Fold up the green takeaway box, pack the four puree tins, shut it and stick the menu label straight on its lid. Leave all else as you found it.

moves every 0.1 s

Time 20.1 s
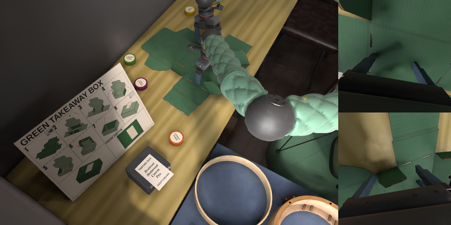C558 R547733497516595474575471440110e644682580 L540742450500600500564500577099e563644334

R504489497
R505486497
R506485496
R507484495
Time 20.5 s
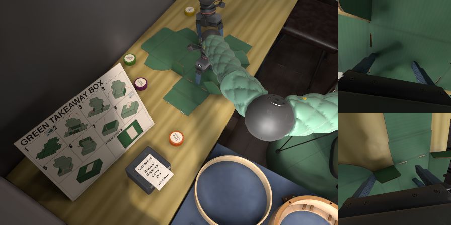C558 R548728496516595474575471440110e644680581 L540742450500600500564500577099e563644334

R510485493
R512485491
R515485488
R518487485
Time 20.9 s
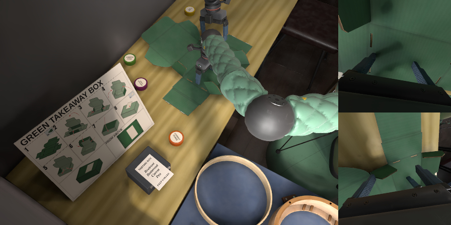C558 R553721492515596475575472440110e645677582 L540742450500600500564500577099e563644334

R521490483
R522493482
R523497481
R522501482
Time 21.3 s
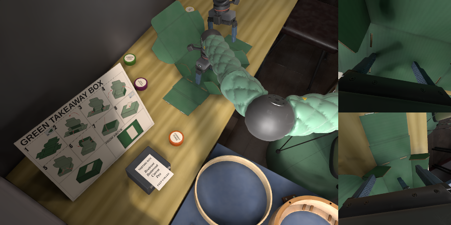C558 R561718485515596475575473440110e647675583 L540742450500600500564500577099e563644334

R522505482
R520509484
R518512486499500500500
R515513489501500501500
